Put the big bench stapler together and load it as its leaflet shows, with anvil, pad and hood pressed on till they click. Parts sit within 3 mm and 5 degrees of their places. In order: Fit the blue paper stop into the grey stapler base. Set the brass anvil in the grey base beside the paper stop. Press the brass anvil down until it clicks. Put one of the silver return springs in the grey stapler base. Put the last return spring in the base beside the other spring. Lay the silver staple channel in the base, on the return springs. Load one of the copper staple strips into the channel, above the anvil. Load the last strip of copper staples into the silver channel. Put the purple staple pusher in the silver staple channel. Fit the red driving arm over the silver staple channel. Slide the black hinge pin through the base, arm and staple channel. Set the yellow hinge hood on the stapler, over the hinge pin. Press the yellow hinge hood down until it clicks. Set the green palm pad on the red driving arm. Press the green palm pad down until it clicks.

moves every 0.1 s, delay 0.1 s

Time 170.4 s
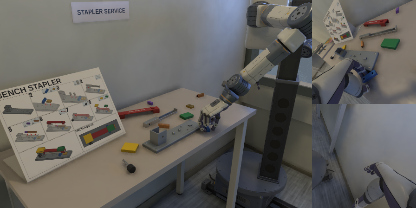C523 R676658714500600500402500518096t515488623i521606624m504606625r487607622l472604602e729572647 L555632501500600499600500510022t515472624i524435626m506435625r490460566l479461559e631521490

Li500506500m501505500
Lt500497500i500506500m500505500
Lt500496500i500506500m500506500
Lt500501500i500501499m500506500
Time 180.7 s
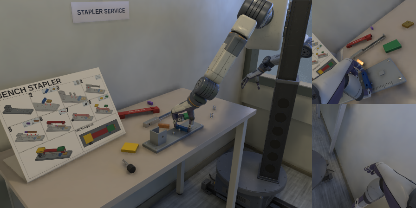C523 R676658714500600500402500518096t515488623i521606624m504606625r487607622l472604602e729572647 L526628496501600500580500441032t515486624i515420625m507456565r490459558l479459553e586513496

L507485509500512501500
L507493509500512500500m500499499r499499499l500499499
L505502506500508500500
L502506503501504500500
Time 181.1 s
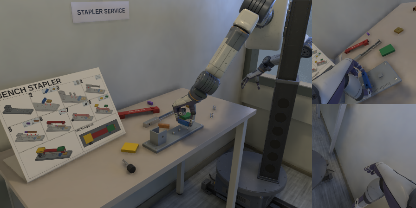C523 R676658714500600500402500518096t515488623i521606624m504606625r487607622l472604602e729572647 L528623499500600500573500431032t515486624i515420625m506456563r490459556l479459551e587508496

L501505501
L500503499
hold
L500500500
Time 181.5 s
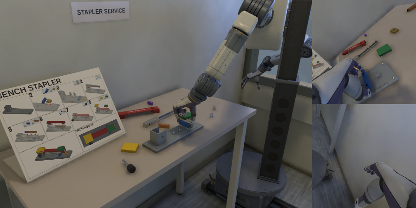C523 R676658714500600500402500518096t515488623i521606624m504606625r487607622l472604602e729572647 L529625500500600501570501429033t515486624i515420625m506455562r490458556l478458551e587510496

hold
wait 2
L500502500
L499504500499499500500
L499506500
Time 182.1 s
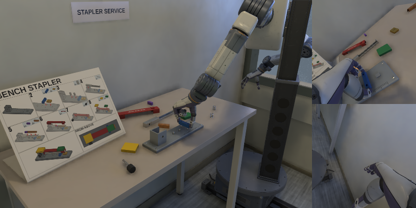C523 R676658714500600500402500518096t515488623i521606624m504606625r487607622l472604602e729572647 L529625500500600501570501429033t515486624i515420625m506455562r490458556l478458551e587510496

L499506500
L500506500
L500506500
L500504500
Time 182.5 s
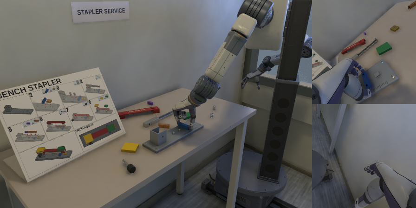C523 R676658714500600500402500518096t515488623i521606624m504606625r487607622l472604602e729572647 L529627500500600500571500429033t515486624i515420625m506455562r490458556l478458551e586512496

L500502500
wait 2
L500500500t500489499i501511499r500499500
Lt500498500i500502500r500499500
L500499500t500502500i500498500r500501500
L500498500t500504500i500496500r500501500
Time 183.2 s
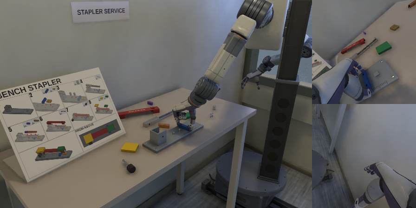C523 R676658714500600500402500518096t515488623i521606624m504606625r487607622l472604602e729572647 L529628500500600500571500429034t515486624i515420625m506455562r490457556l478458551e586513496

L500495500t500508500i500493500m500500502r500501501l500501501
L500490500t500508500i500492500m500501506r500501502
L500483500i500495500m500502507r500501506l500502505
L500479500t500502500m500501507r500501504l501501504
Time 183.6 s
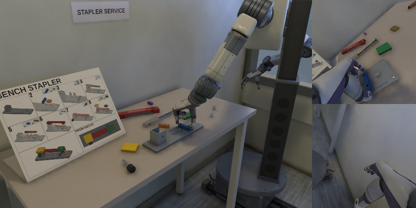C523 R676658714500600500402500518096t515488623i521606624m504606625r487607622l472604602e729572647 L529626500500600500571500429045t515494625i515412625m506456565r490459557l478459551e586511496

L500481500m500500506r500500503l501502504
L500486500r500499504l501500504
L500491500
L500496500m500500501r500500502l500500503
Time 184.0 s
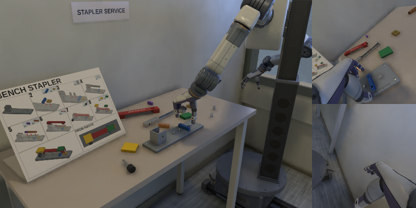C523 R676658714500600500402500518096t515488623i521606624m504606625r487607622l472604602e729572647 L529619500500600500571500429047t515496624i515411625m506457573r490460562l479461557e588505496

L500498500r500500502
hold
Lr500501501
hold
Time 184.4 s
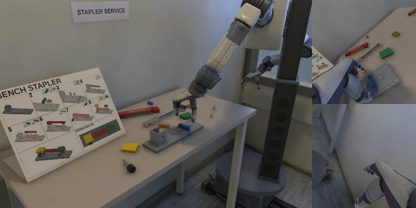C523 R676658714500600500402500518096t515488623i521606624m504606625r487607622l472604602e729572647 L529618500500600500571500429047t515496624i515411625m506457574r490460566l478461560e589504496

hold
Li500499500m500500501
Lt500504501i502495501m499499512
Lt500510500i505489500m498486534
Lt500513499i506487499m499456547
Lt500511498i506490498m501443536
Li504495499m502453515
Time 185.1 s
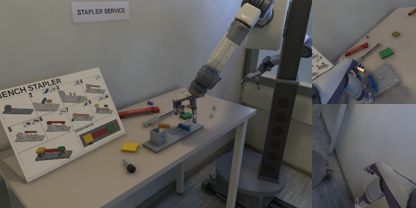C523 R676658714500600500402500518096t515488623i521606624m504606625r487607622l472604602e729572647 L529618500500600500571500429070t515506625i520399625m504442611r490460566l478461560e589504496

Lm502476501
hold
hold
L501500504500503500500t500485501i500512501m500511500
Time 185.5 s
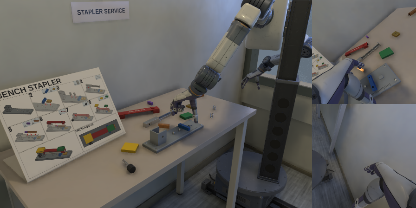C523 R676658714500600500402500518096t515488623i521606624m504606625r487607622l472604602e729572647 L529618500500600500571500429096t515511623i523395624m507394626r490460566l478461560e589504496

L502499510500507500500
L504499518500512500500t500487500i500512500m500511500
L505498524500516500500t500489500i500510500m500512500
L507497532500521500500t500494500i500511500m500512500
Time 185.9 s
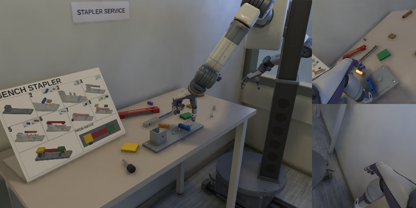C523 R676658714500600500402500518096t515488623i521606624m504606625r487607622l472604602e729572647 L530617504500600500564500423075t515497624i523408626m507405626r490460566l478461560e588504496

L508497538500525500500t500494500i500504500m500505500
L510497543500528500500i500503500m500504500e496502501
L510497545500529499500t500495500i500501500l500500499e495505501
L510496546500530500500t500499500i500502500l501500500
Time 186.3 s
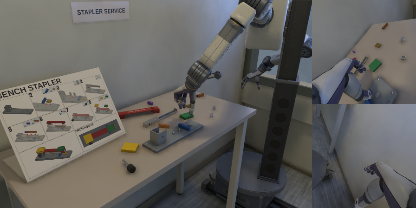C523 R676658714500600500402500518096t515488623i521606624m504606625r487607622l472604602e729572647 L533616518500600500535500406058t515489624i523416626m507415626r490460566l478461560e587504497

L510496545500530500500t500494500i500503500m500503500l501500499
L510496545500530500500t500501500i500501500m500501500l500499500
L510497546500530499500t500502500
L510497546501530499500
